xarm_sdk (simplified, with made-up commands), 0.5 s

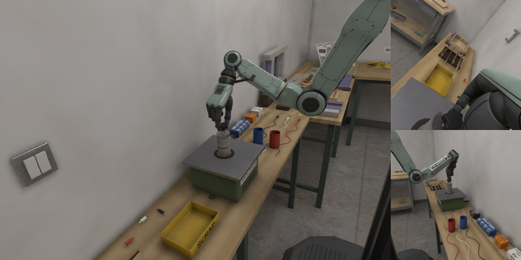R 531 165 1069, 0 0 -100, 9 100 0, 21, tips 20 28 149, 20 82 150, 8 54 76, -13 52 68. Camera 82 964 1507, 53 -72 -44, -83 -55 -9
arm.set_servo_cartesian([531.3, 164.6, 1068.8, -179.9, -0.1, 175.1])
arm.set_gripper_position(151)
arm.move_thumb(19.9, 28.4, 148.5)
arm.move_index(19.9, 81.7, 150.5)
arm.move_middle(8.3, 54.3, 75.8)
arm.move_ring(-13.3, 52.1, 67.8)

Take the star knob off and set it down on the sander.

arm.set_servo_cartesian([547.1, 157.2, 1076.2, -179.9, -0.1, 171.5])
arm.set_gripper_position(39)
arm.move_thumb(21.4, 53.3, 141.6)
arm.move_index(24.2, 54.3, 142.1)
arm.move_middle(8.3, 53.9, 76.0)
arm.move_ring(-13.3, 52.2, 67.8)
